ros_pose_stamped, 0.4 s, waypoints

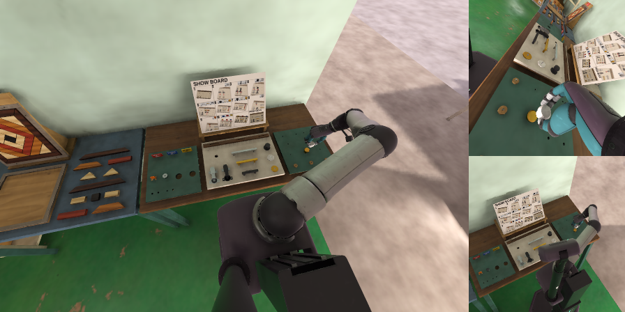R 434 -408 976, 0 -1 -100, 24 97 -1, 24, tips 15 25 124, 24 64 126, 6 65 125, -10 42 56, -22 42 51. Base. Head -12 60. Camera 7 137 1751, 49 -10 -87, -20 -98 0
pose: {position: {x: 0.4343, y: -0.4077, z: 0.9760}, orientation: {x: 0.121, y: 0.993, z: -0.003, w: 0.001}}
gripper: {position: 0.0243}
thumb: {thumb_x: 0.0146, thumb_y: 0.0254, thumb_z: 0.1242}
index: {index_x: 0.0237, index_y: 0.0642, index_z: 0.1258}
middle: {middle_x: 0.0060, middle_y: 0.0652, middle_z: 0.1251}
ring: {ring_x: -0.0097, ring_y: 0.0425, ring_z: 0.0558}
little: {little_x: -0.0219, little_y: 0.0416, little_z: 0.0513}
base: {forward: 0.0000, left: 0.0000, turn_left: 0.000}
head: {pan: -0.201, tilt: 1.049}

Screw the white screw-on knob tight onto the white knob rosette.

pose: {position: {x: 0.4320, y: -0.3145, z: 0.9762}, orientation: {x: -0.254, y: 0.967, z: -0.001, w: 0.000}}
gripper: {position: 0.0098}
thumb: {thumb_x: 0.0168, thumb_y: 0.0432, thumb_z: 0.1199}
index: {index_x: 0.0222, index_y: 0.0544, index_z: 0.1231}
middle: {middle_x: 0.0059, middle_y: 0.0582, middle_z: 0.1219}
ring: {ring_x: -0.0098, ring_y: 0.0427, ring_z: 0.0555}
little: {little_x: -0.0215, little_y: 0.0416, little_z: 0.0514}
